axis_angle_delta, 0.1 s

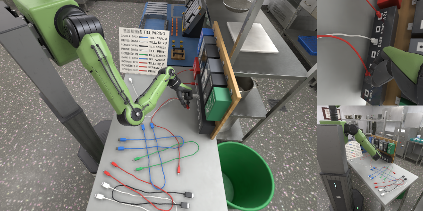R 371 -470 913, -28 -65 -71, 96 -12 -27, 1, tips 15 36 124, 16 59 126, 6 45 63, -10 43 56. Base. Camera -147 -728 1628, 45 41 -79, 69 -72 2

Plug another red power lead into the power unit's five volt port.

position: 4.1 3.0 0.2; rotation: 0.14 -0.17 0.98 9.7; gripper: 0.0; thumb: 0.1 1.0 -0.3; index: 0.2 -1.0 -0.3; middle: 0.0 0.0 0.0; ring: 0.0 0.0 0.0
base: 0.0 0.0 0.0
